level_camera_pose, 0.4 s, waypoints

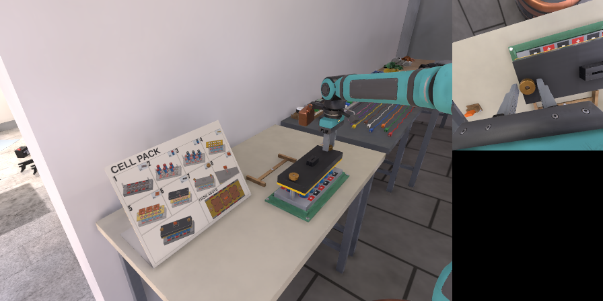R 373 476 913, 1 100 -1, -70 0 -72, 38. Base. Camera 605, -2 46 89, 100 5 0
R593619478501600499430500428038 B500500500

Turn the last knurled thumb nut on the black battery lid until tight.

R593619478501600500519500402038
